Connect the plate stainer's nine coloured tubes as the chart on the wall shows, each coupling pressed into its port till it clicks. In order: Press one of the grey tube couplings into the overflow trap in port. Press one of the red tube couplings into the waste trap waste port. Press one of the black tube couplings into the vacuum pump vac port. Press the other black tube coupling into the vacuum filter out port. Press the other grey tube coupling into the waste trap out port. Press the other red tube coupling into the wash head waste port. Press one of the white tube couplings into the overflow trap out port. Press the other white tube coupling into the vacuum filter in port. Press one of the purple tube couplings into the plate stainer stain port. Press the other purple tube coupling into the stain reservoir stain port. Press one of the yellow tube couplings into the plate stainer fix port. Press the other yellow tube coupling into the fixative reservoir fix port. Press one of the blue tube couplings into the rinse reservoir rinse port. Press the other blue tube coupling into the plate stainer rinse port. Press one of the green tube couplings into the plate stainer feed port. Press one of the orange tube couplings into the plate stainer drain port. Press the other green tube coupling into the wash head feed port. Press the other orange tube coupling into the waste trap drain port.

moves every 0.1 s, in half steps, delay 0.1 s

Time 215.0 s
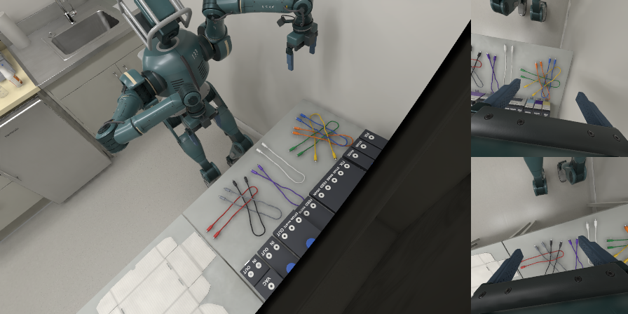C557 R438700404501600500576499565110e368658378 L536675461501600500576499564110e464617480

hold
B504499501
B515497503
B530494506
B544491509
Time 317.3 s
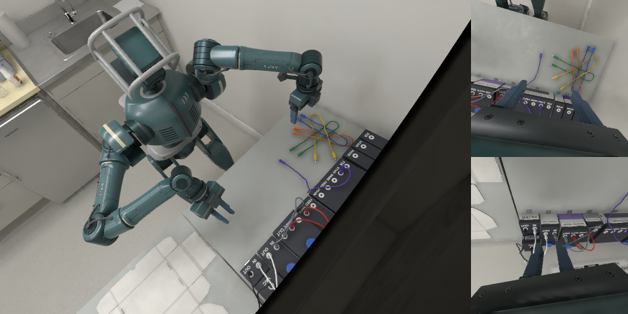C557 R459706319549582471551500586025e366680307 L527691401489599511571500571077e461623412

L456626485526496527460e538556462
L462626488524496527460e537576452
L465624491525496525465e532592446
L467626494521496522500e527600449
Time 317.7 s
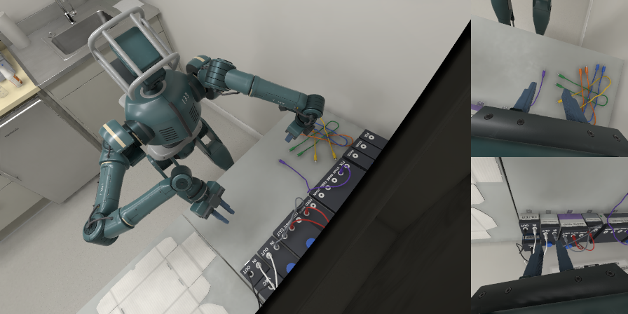C557 R459706319549582471551500586025e366680307 L518717398469591528569501573041e469638403

L470626497520498519500e525606457
L473628499516498517500
L479624503513498514500e520604476
L484604504506498508500
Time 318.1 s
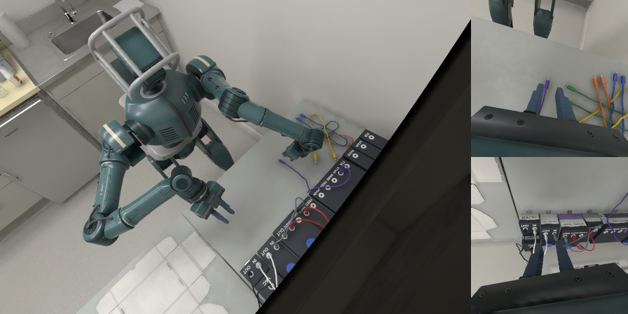C557 R459706319549582471551500586025e366679307 L513744398457582538567500574024e474660395

L488576505503500503500
L495540503
hold
hold
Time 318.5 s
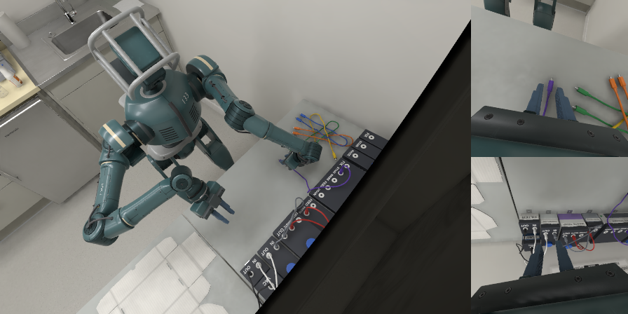C557 R459706319549582471551500586025e366679307 L511754399456581540567500574024e476668394

L500498500
L498502501
L493520513500502500500
L488538522
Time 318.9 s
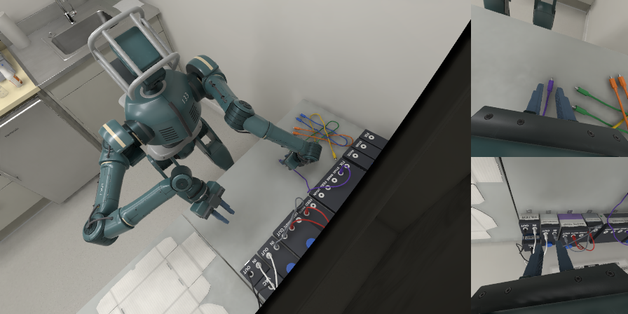C557 R459706319549582471551500586025e366679307 L510755400457581540567500574024e475668394

L489544518
L494538509
L497526503
L500516502
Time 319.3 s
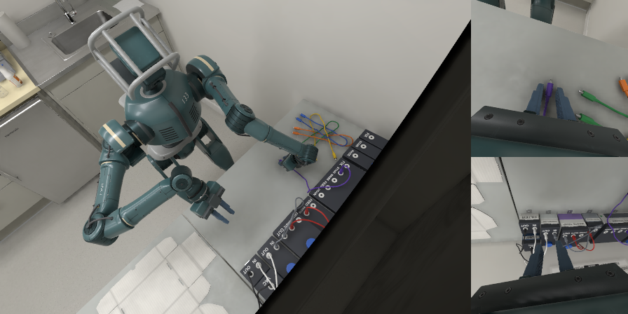C557 R459706319549582471551500586025e366679307 L509763402456581540568500574024e476672394

hold
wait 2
L500504500500500500475
hold
hold
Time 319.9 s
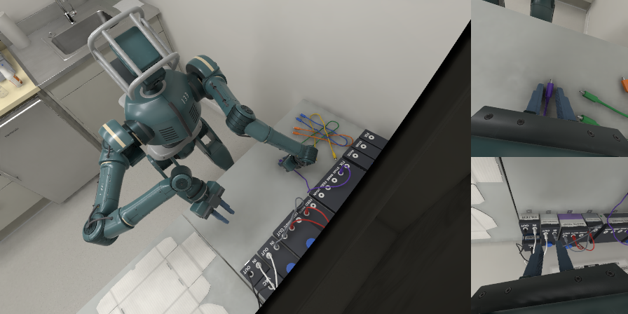C557 R459706319549582471551500586025e366679307 L509764402456581540568500574019e476673394

L500504500
hold
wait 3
L505480495499500498500
L512452486495500497500e491458502
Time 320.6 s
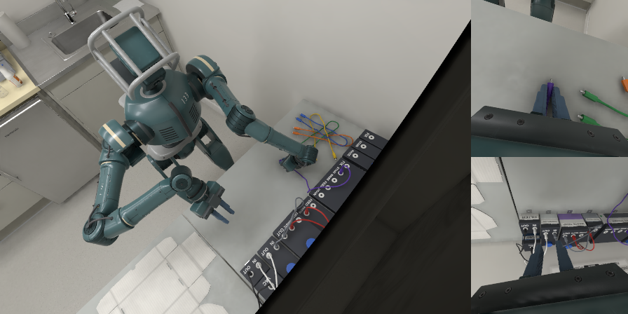C557 R459706319549582471551500586025e366680307 L509764402456581540568500574011e475672394

L529420468486502490500e491436504
L544406449477502486500e490430508
L558404434470502480500e495434511
L568412428468502478500e502444517
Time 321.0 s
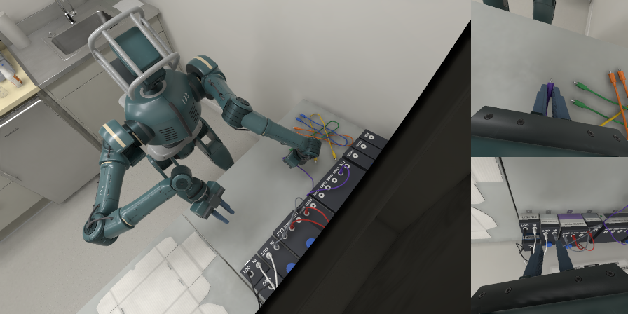C557 R459706319549582471551500586025e366679307 L516747394464588530569503573011e474659395

L575418424467504477500e510456519
L579422423465504475500e515462520
L585426423462504472500e513474516
L590430422458504469500e513484514
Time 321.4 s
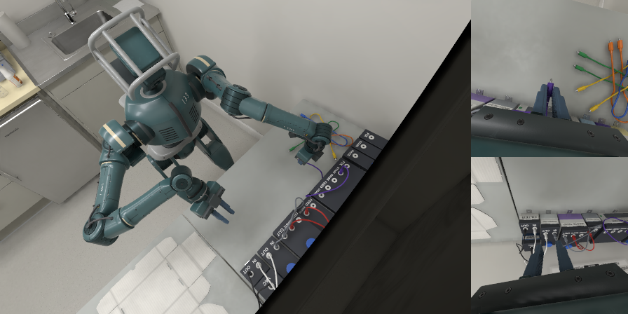C557 R459706319549582471551500586025e366679307 L532730379481598508571508570011e476651399

L598432423457506465500e518482519
L602432429454506462500e520486517
L606436438451504457500e517488515
L608442447450504454500
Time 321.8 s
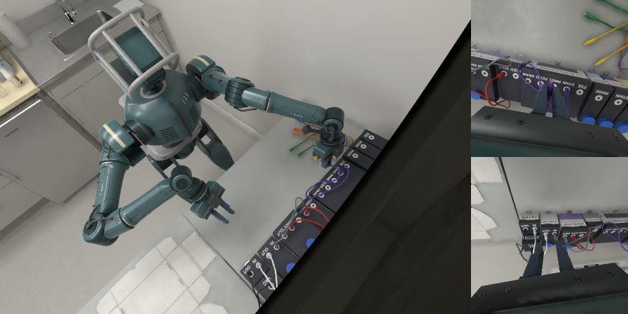C557 R459706319549582471551500586025e366680307 L552715363506597478577510563011e480648403

L601454466452504455500
L591466484457504458500e519492515
L574480502466502465500e513502507
L558488515472502470500e514506503
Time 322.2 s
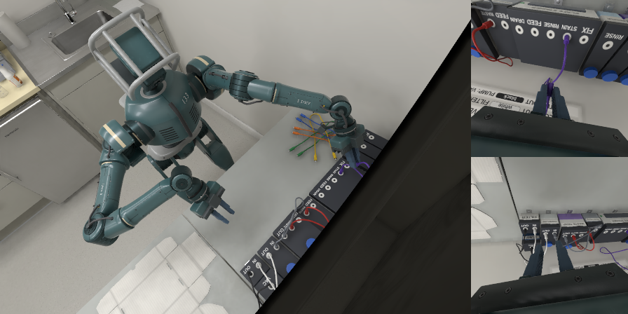C557 R459706319549582471551500586025e366680307 L572706357532579448581506558011e484647406

L548496524479500476500e513504505
L542502531482500481500e515510506
L540510545484500483500e517518504
L538518563487500486500e524518510
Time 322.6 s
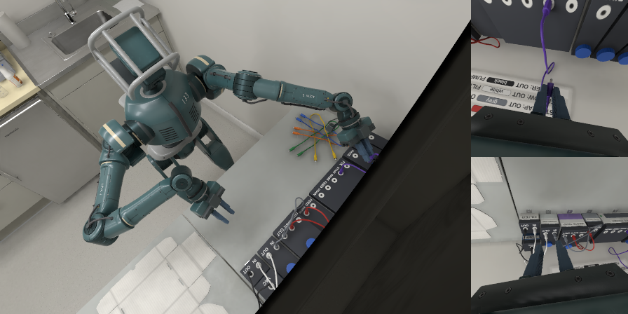C557 R459706319549582471551500586025e366680307 L582705363543564437582501558011e487649407

L534532585e530524514
L530548602497500497500e536528519
L523564607
L514572600
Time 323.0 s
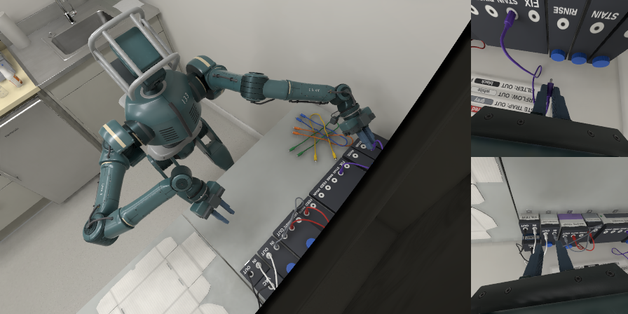C557 R459706319549582471551500586025e366680307 L589713381547559434582500558011e495654411

L508570568
L508558535
L506534510
L501514502
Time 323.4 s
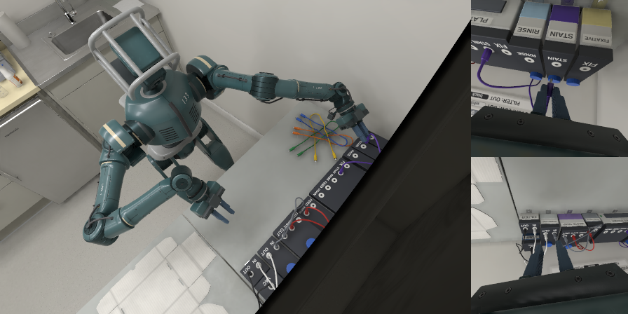C557 R459706319549582471551500586025e366680307 L591726394547559434582500558011e500660415

hold
hold
hold
L499504504
L497510505498500500500
